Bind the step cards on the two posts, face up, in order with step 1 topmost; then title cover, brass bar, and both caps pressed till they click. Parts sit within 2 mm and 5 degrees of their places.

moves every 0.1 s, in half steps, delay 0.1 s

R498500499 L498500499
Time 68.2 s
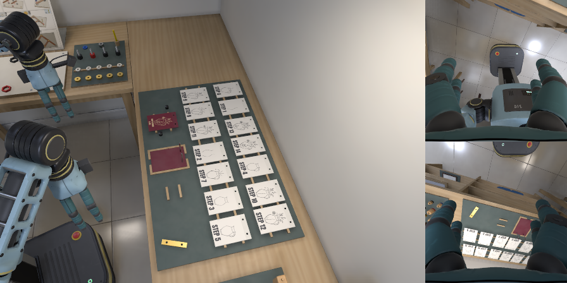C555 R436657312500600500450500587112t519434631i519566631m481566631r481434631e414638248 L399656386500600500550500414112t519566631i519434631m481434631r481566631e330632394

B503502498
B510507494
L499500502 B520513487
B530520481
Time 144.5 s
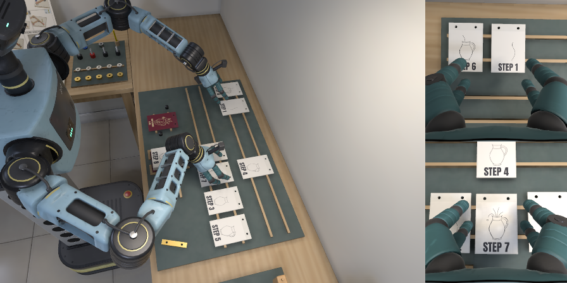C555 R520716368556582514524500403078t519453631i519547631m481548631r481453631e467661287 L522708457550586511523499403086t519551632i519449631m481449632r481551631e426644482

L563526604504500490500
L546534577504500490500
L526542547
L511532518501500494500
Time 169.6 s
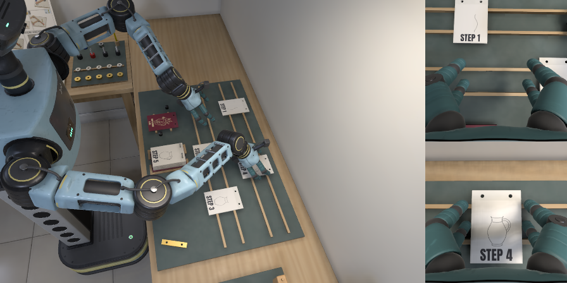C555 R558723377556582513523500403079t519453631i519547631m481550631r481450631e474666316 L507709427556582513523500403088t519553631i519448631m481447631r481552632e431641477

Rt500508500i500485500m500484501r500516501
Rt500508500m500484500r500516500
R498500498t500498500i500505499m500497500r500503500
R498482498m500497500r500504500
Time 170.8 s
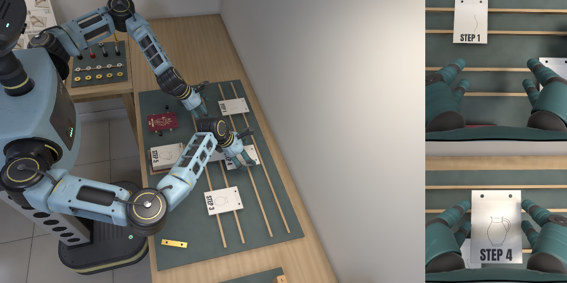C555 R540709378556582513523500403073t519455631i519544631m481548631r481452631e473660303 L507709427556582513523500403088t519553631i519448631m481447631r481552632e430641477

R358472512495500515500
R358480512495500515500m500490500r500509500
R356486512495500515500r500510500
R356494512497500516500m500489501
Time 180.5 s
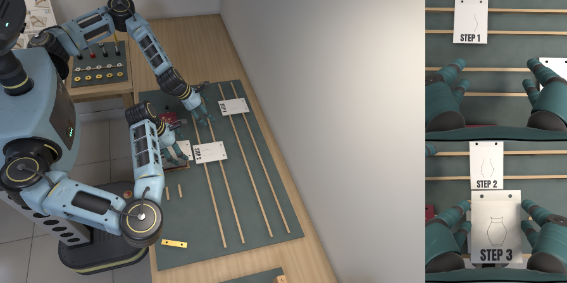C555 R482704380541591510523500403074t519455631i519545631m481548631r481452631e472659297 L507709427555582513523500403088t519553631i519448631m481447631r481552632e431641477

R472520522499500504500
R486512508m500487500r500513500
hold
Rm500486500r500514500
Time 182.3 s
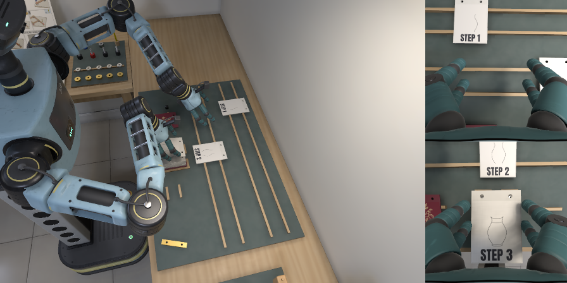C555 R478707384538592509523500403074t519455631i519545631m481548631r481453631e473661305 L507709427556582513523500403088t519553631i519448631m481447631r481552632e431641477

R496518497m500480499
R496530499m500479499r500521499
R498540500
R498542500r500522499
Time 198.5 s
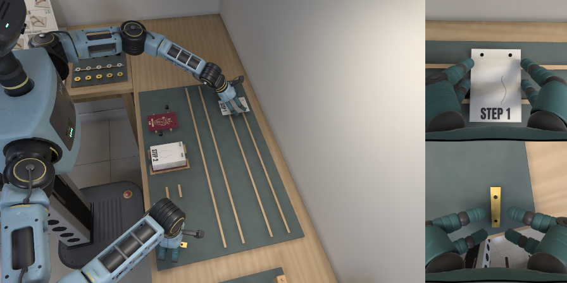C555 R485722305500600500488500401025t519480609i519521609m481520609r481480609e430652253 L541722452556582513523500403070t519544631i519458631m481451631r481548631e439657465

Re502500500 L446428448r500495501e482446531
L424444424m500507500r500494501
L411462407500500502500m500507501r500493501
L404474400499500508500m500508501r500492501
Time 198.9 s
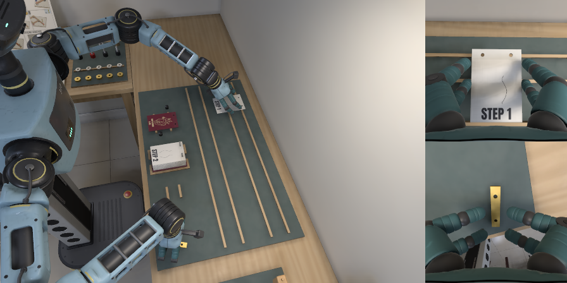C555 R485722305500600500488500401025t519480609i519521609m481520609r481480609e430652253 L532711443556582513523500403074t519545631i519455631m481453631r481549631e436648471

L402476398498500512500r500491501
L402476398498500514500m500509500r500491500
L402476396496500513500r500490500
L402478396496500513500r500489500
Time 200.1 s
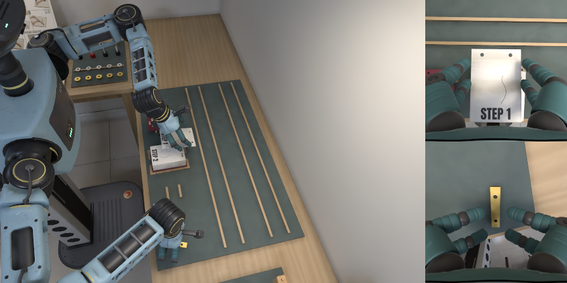C555 R485722305500600500488500401025t519480609i519521609m481520609r481480609e430652253 L484704391540591510523500403074t519545631i519455631m481452631r481548631e441638459

L460522461499500504500
L479516482m500515500r500485500
hold
Lm500516500r500484500
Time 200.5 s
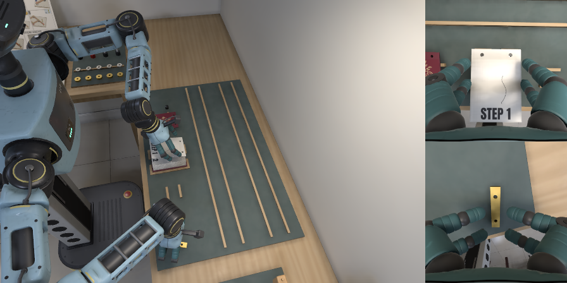C555 R485722305500600500488500401025t519480609i519521609m481520609r481480609e430652253 L478707384538592509524500403074t519545631i519455631m481452631r481548631e444640453

hold
Lm500517500r500483500
hold
L498502502m500518500
L496506501r500482500
L496522501
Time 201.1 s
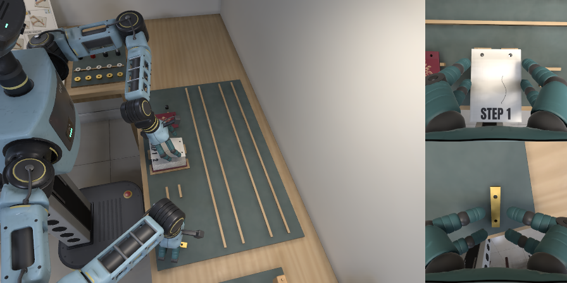C555 R485722305500600500488500401025t519480609i519521609m481520609r481480609e430652253 L478707384538592509523500403074t519545631i519455631m481453631r481547631e444640453

L496536501m500519500r500481500
L498544502
L498540502m500520500r500480500
L498526502
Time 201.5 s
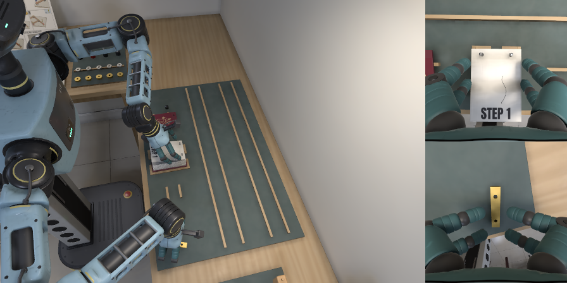C555 R485722305500600500488500401025t519480609i519521609m481520609r481480609e430652253 L477713384538592509523500403074t519545631i519455631m481453631r481547631e445642452

hold
Lm500521500r500479499
hold
Lm500522500
Lm500522499r500478499
Lt500513500i500487500m500509503r500491503
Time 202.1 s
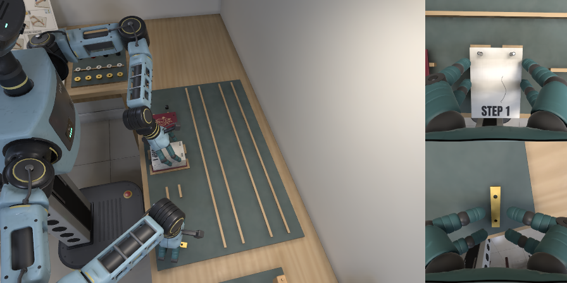C555 R485722305500600500488500401025t519480609i519521609m481520609r481480609e430652253 L477715384538592509523500403074t519545631i519455631m481452631r481547631e445644452

Lt500518500i500481500m500501505r500500505
Lt500516500m500498505r500503505
Lm500495503r500506503
Lm500493500r500508500
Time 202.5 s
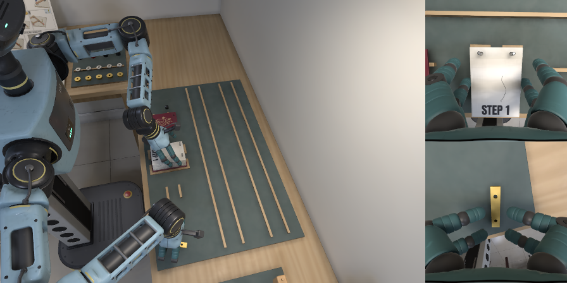C555 R485722305500600500488500401025t519480609i519521609m481520609r481480609e430652253 L477715384538592509523500403108t519562631i519438631m481450635r481550635e445644452

Lm500490497r500511497
Lm500490496r500510496
Lm500492496r500508496
hold
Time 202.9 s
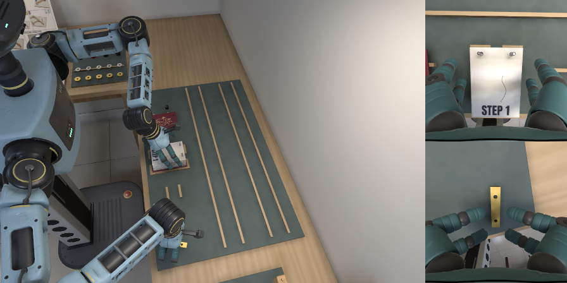C555 R485722305500600500488500401025t519480609i519521609m481520609r481480609e430652253 L477715384538592509523500403111t519564631i519436631m481440633r481560633e445644452

Lm500497499
hold
hold
L498478502t500489500i500511500m500511500r500489500
L497456506t500497501i500506502m500505502r500495502
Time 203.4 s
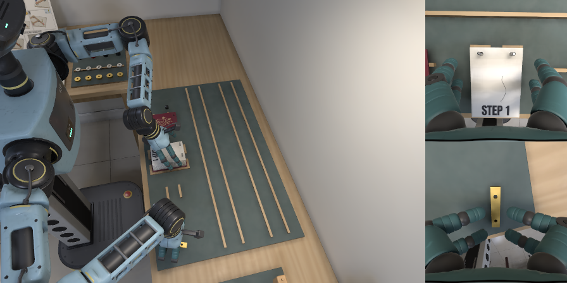C555 R485722305500600500488500401025t519480609i519521609m481520609r481480609e430652253 L477715384538592509523500403111t519563631i519436631m481436631r481563631e445644452

L494434523t500498500i500504500m500503500r500496500
L488428549t500498499i500504499m500502499r500497499
L482446580500500498500t500498499i500502499m500501499r500498499
L478468606t500497499i500503499m500502499r500497499
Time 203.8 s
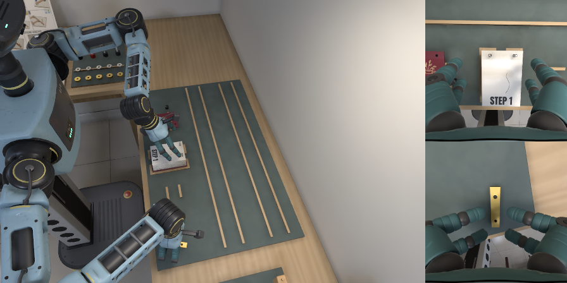C555 R485722305500600500488500401025t519480609i519521609m481520609r481480609e430652253 L477705388538592509523500403097t519557632i519444631m481443632r481556631e443640456

L473490621503500496500t500496500i500503500m500503500r500497500
L472502627503500494500t500496500m500504500r500497500
L470516625503500494500t500498500i500503500m500502500r500497500e420504600
L471528621503500494500t500495501i500509501m500508501r500491501e412512596
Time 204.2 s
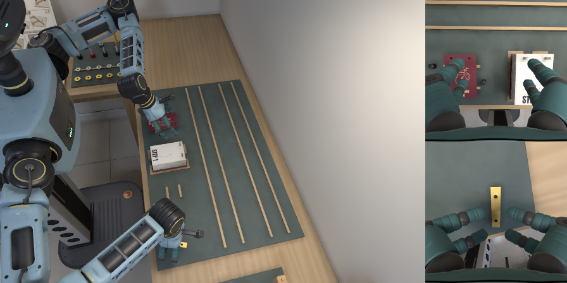C555 R485722305500600500488500401025t519480609i519521609m481520609r481480609e430652253 L473703408541591509523499403090t519553631i519447631m481446631r481553631e433638473

L473546611503500494500t500498500i500503500m500502500r500497500e415522583
L476558593503500494500t500500499i500499500r500501500
L483562564503500494500t500502499m500498499
L488556534
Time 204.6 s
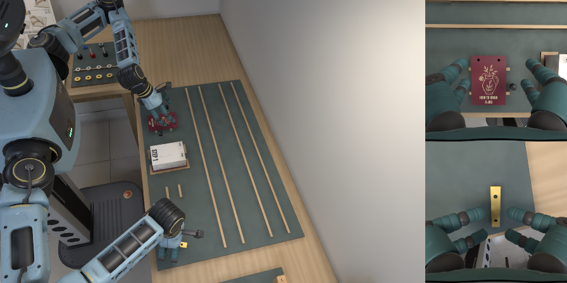C555 R485722305500600500488500401025t519480609i519521609m481520609r481480609e430652253 L469711426544589510522500403085t519551631i519450631m481449632r481550631e419641488

L494538513
L498518502500500498500
L498504500
hold
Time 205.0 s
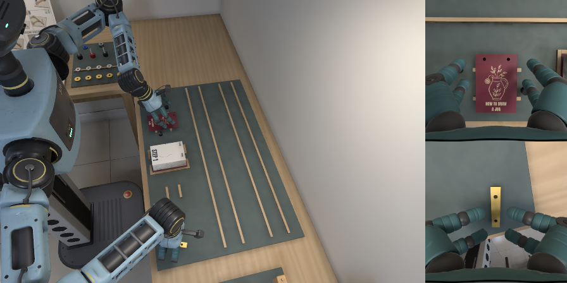C555 R485722305500600500488500401025t519480609i519521609m481520609r481480609e430652253 L468717428545589511523500403088t519552631i519448631m481448631r481552631e416645490

hold
hold
L500516502
L502534502500498500500
L502544502
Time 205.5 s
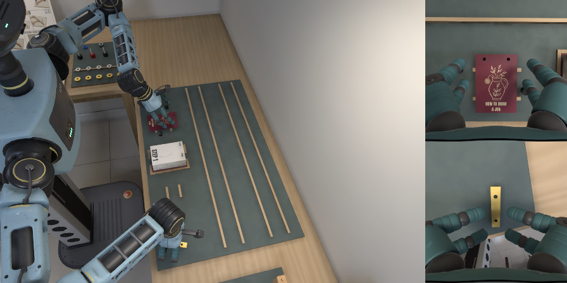C555 R485722305500600500488500401025t519480609i519521609m481520609r481480609e430652253 L468717428546588510523500403088t519552631i519448631m481447631r481552631e416645490

L500542500
L498526500
L498514500
hold
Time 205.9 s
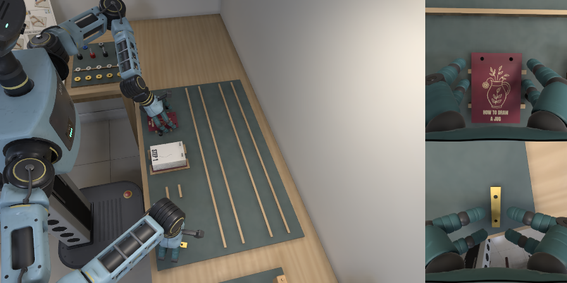C555 R485722305500600500488500401025t519480609i519521609m481520609r481480609e430652253 L469724428545588511524500403088t519552631i519448631m481447631r481552631e418649489

L498504502
hold
hold
Lt500494500i500505500m500506500r500495500
hold
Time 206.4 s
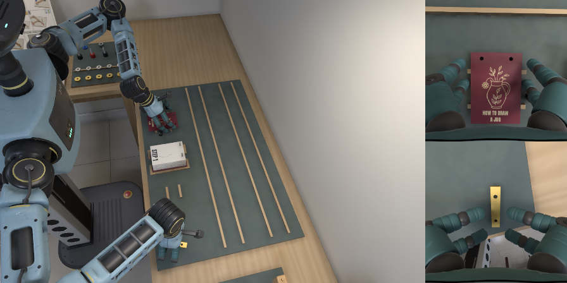C555 R485722305500600500488500401025t519480609i519521609m481520609r481480609e430652253 L469724428545588511523500403088t519552631i519448631m481447631r481552631e418649489

Lt500494500
Li500504500m500507501r500494500
hold
Lt500496500i500504500m500507501r500494501
L498492502t500493500i500509500m500513501r500488501
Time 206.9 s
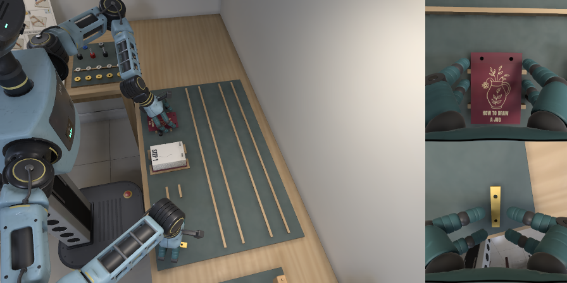C555 R485722305500600500488500401025t519480609i519521609m481520609r481480609e430652253 L469724428545588511523500403075t519546631i519454631m481448630r481551630e418649489

L498472502t500490500i500514500m500519501r500483501
L500442500t500502501i500498500m500505501r500495501e491468505
L498414498t500506500m500504500r500496500e487454506
L501402482t500507500r500495500e501448494
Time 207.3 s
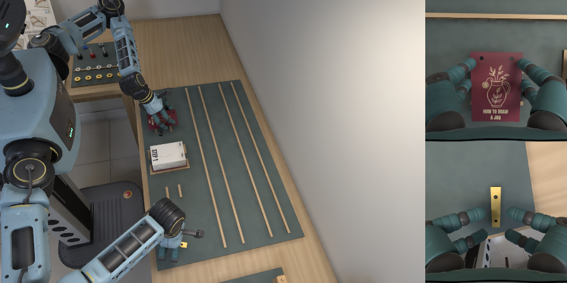C555 R485722305500600500488500401025t519480609i519521609m481520609r481480609e430652253 L469719428545588511523500403063t519540631i519461631m481452631r481548631e417647490

L508404457500500502500m500506500r500494500
L517426424499500506500r500493500
L526456395499500508500m500507500
L530484373m500508500r500492500
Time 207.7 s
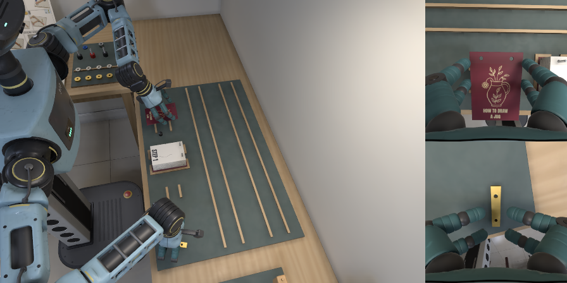C555 R485722305500600500488500401025t519480609i519521609m481520609r481480609e430652253 L470704420544589511524500403074t519545631i519455631m481452631r481548631e420639487

L530500363499500506500
L530506363497500506500m500509501r500491501e587504375
L529506367497500506500e570506378
L523514388497500506500m500510501r500490501e551508395
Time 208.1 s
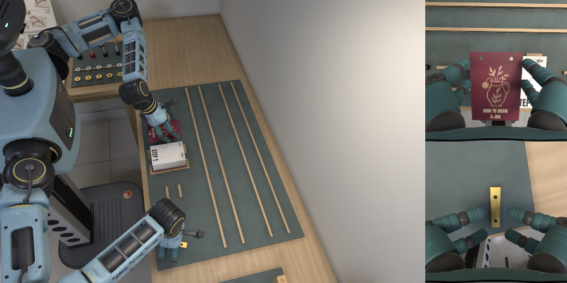C555 R485722305500600500488500401025t519480609i519521609m481520609r481480609e430652253 L476703398540591511524501403074t519545631i519455631m481452631r481548631e437638468

L516528420e533518425
L508532455m500511500r500489500
hold
L501510496m500512500r500488500
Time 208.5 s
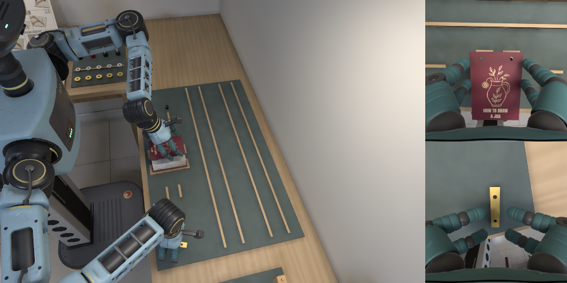C555 R485722305500600500488500401025t519480609i519521609m481520609r481480609e430652253 L479708384538592510524501403074t519545631i519455631m481452631r481548631e444640453

hold
Lm500513500r500487500
hold
R498502502 L498500502m500514500r500486500
R498514502 L498504502498502500500
